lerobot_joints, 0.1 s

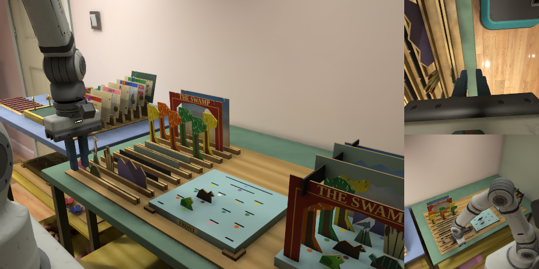R joints -47 25 128 0 27 135, 339 297 79, 1 0 -100, -100 -3 -1, 16. Torso joints 475. Base. Camera 21 -421 411, 67 66 -34, 70 -71 -1
{"j1.pos": -46.8, "j2.pos": 24.6, "j3.pos": 127.8, "j4.pos": -0.3, "j5.pos": 27.2, "j6.pos": 135.4, "grip.pos": 14, "t1.pos": 474.9, "forward.pos": 0.0, "left.pos": 0.0, "turn_left.pos": 0.0}

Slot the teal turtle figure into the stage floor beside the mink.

{"j1.pos": -46.7, "j2.pos": 24.6, "j3.pos": 127.9, "j4.pos": 0.2, "j5.pos": 27.1, "j6.pos": 134.9, "grip.pos": 14, "t1.pos": 474.9, "forward.pos": 0.0, "left.pos": 0.0, "turn_left.pos": 0.0}
